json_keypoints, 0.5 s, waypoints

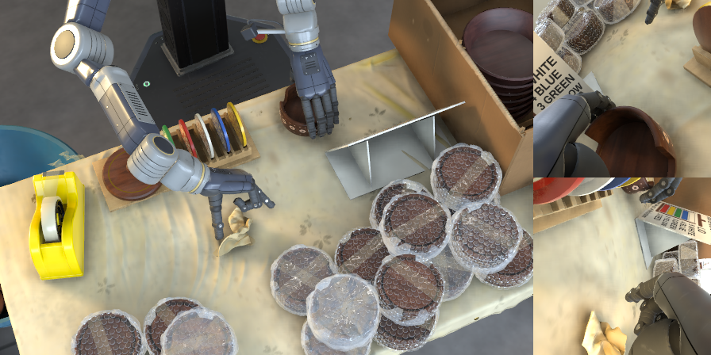R 694 -231 27, 56 7 -83, -12 99 0, 71, tips 15 -12 123, 15 104 124, 6 44 75, -10 41 66, -21 39 59. L 523 -10 27, 0 0 -100, -98 19 0, 96, tips 15 25 116, 21 -119 116, 4 -119 118, -12 -120 114, -28 -115 95. Camera 1364 -508 1408, -46 22 -86, 46 89 -2
{"right": {"points": [626.7, -239.1, 126.6, 698.9, -276.3, 27.2, 688.4, -186.3, 27.2], "thumb": [15.4, -11.8, 123.1], "index": [15.3, 103.8, 124.4], "middle": [6.0, 43.8, 74.5], "ring": [-9.7, 40.6, 65.5], "little": [-21.4, 39.2, 59.0]}, "left": {"points": [523.1, -9.9, 147.3, 465.9, 1.1, 27.4, 579.8, -20.7, 27.1], "thumb": [14.7, 25.5, 115.9], "index": [21.3, -118.8, 116.0], "middle": [3.9, -119.5, 117.5], "ring": [-12.3, -120.0, 113.5], "little": [-28.1, -114.7, 94.5]}}

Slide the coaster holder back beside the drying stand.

{"right": {"points": [627.6, -239.3, 167.2, 696.8, -259.4, 67.2, 690.3, -203.2, 67.3], "thumb": [14.6, 13.5, 124.7], "index": [14.4, 81.4, 125.6], "middle": [5.9, 43.9, 74.5], "ring": [-9.7, 40.7, 65.6], "little": [-20.7, 39.2, 58.4]}, "left": {"points": [524.8, -10.8, 143.3, 466.9, -5.1, 23.3, 582.4, -16.3, 23.2], "thumb": [15.5, 18.1, 119.2], "index": [21.1, -109.6, 122.7], "middle": [3.9, -109.1, 123.4], "ring": [-12.3, -105.7, 121.2], "little": [-28.5, -104.1, 102.3]}}
